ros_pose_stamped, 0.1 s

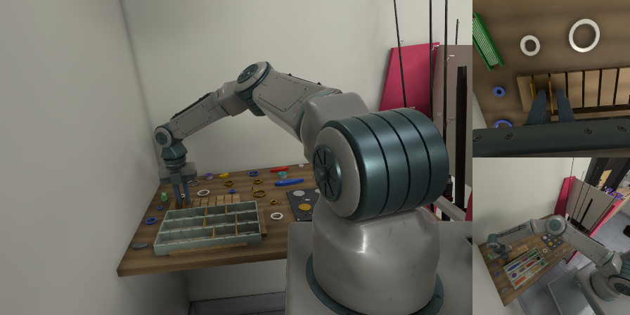R 522 -474 30, -1 0 -100, -98 -19 1, 16. Base. Camera 141 342 485, 21 -91 -35, -98 -18 -12
pose: {position: {x: 0.5215, y: -0.4738, z: 0.0300}, orientation: {x: 0.772, y: -0.635, z: -0.004, w: 0.001}}
gripper: {position: 0.0158}
base: {forward: 0.0000, left: 0.0000, turn_left: 0.000}

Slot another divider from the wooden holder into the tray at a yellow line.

pose: {position: {x: 0.5216, y: -0.4739, z: 0.0299}, orientation: {x: 0.772, y: -0.635, z: -0.004, w: 0.001}}
gripper: {position: 0.0000}
base: {forward: -0.0001, left: 0.0000, turn_left: 0.000}
